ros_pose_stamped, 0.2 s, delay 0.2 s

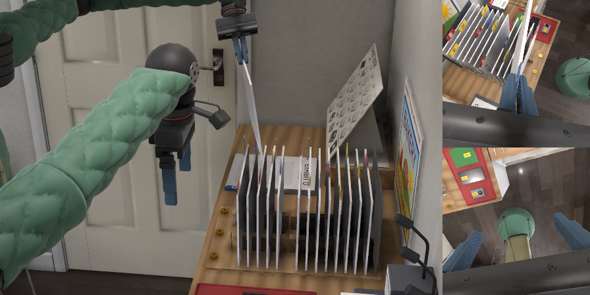R 625 -146 488, 0 0 -100, 0 -100 0, 110. L 654 564 463, 25 -60 -76, -96 -22 -14, 4. Base. Camera 869 -1155 1081, -14 88 -46, 99 15 -2
right_pose: {position: {x: 0.6249, y: -0.1459, z: 0.4882}, orientation: {x: 1.000, y: 0.000, z: -0.001, w: 0.001}}
right_gripper: {position: 0.1100}
left_pose: {position: {x: 0.6538, y: 0.5640, z: 0.4632}, orientation: {x: 0.719, y: -0.603, z: 0.306, w: 0.159}}
left_gripper: {position: 0.0045}
base: {forward: 0.0000, left: 0.0000, turn_left: 0.000}

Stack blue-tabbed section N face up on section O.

right_pose: {position: {x: 0.6245, y: -0.1458, z: 0.4883}, orientation: {x: 1.000, y: 0.000, z: -0.001, w: 0.001}}
left_pose: {position: {x: 0.6642, y: 0.5950, z: 0.4454}, orientation: {x: 0.767, y: -0.507, z: 0.394, w: -0.023}}
left_gripper: {position: 0.0001}
base: {forward: 0.0000, left: 0.0000, turn_left: -0.001}
